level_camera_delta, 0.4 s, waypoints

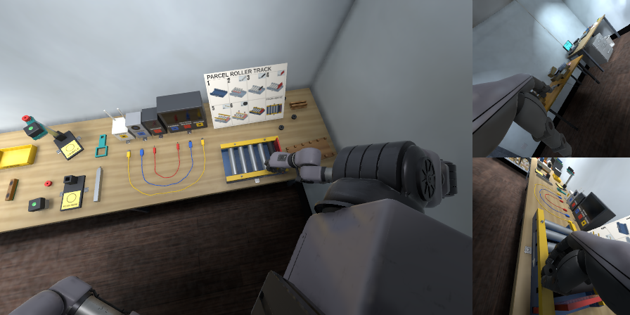R 184 846 277, 0 100 -1, -95 1 32, 22, tips 15 27 124, 22 64 126, 5 65 125, -12 41 57, -27 38 53. L -487 627 -348, 4 89 -45, 36 41 84, 96, tips 15 12 123, 26 -105 124, 5 -106 125, -16 -106 122, -40 -102 103. Base. Head -60 68. Camera 924, 0 93 37, 100 0 0

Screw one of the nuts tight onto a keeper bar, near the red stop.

R499500501501580500485t500510497i499494498m500494497r500502498l500501498 L500500501t500500500 B500500500
